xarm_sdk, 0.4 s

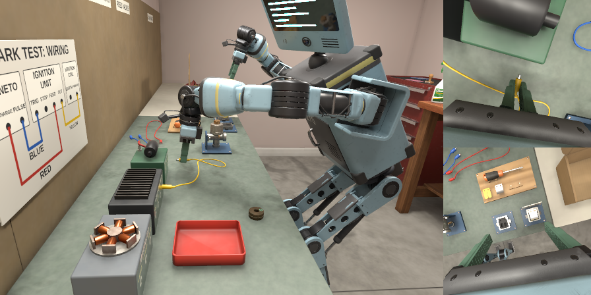R 404 -412 265, 30 -3 -95, -9 -100 0, 110. L 649 183 59, 15 0 -99, 0 -100 0, 10. Base. Camera 647 1078 436, -13 -93 -35, -99 12 4
right.set_servo_cartesian([403.7, -411.7, 265.0, 179.7, -17.5, -5.1])
right.set_gripper_position(850)
left.set_servo_cartesian([649.2, 183.3, 59.0, -179.9, -8.4, -0.1])
left.set_gripper_position(80)
base.move(0.0, 0.0, 0.0)

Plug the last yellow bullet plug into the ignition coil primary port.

right.set_servo_cartesian([403.5, -411.7, 265.7, 179.8, -17.5, -5.2])
left.set_servo_cartesian([658.7, 183.0, 51.2, -179.8, -8.9, -2.1])
left.set_gripper_position(3)
base.move(-0.1, -0.1, 0.0)
